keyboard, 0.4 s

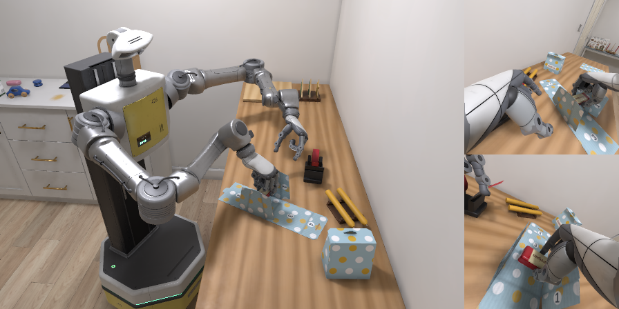R 106 750 907, 5 100 -4, 81 -7 -58, 19, tips 14 25 134, 17 72 135, 7 48 68, -11 47 60. L 191 697 1062, -48 71 -52, -74 0 68, 48, tips 12 -7 134, 16 -95 135, 7 -47 80, -11 -44 72. Base. Camera 1643, -1 55 83, 100 1 0

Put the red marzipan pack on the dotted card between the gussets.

R> f43 x15 thumb 0 2 0 L> x1
